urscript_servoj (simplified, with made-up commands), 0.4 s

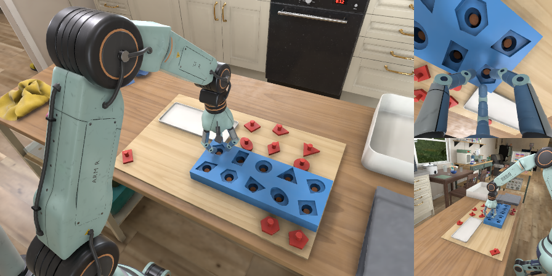R joints 3 16 107 -2 46 -93, 441 -38 870, 0 -4 -100, -2 100 -4, 30, tips 0 -23 146, 20 11 146, -20 11 146. Torso joints 172. Base. Camera -78 -353 1526, 57 40 -71, 50 -86 -8
servoj([0.0603, 0.2840, 1.8608, -0.0422, 0.8050, -1.6253])
rq_move(202)
set_thumb([0.000, -0.023, 0.146])
set_index([0.020, 0.011, 0.146])
set_middle([-0.020, 0.011, 0.146])
set_torso([0.172])
set_base([0.000, 0.000, 0.0000])

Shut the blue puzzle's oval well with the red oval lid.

servoj([0.0838, 0.2354, 1.8265, 0.0177, 0.8905, -1.6879])
set_index([0.019, 0.011, 0.146])
set_middle([-0.019, 0.011, 0.146])
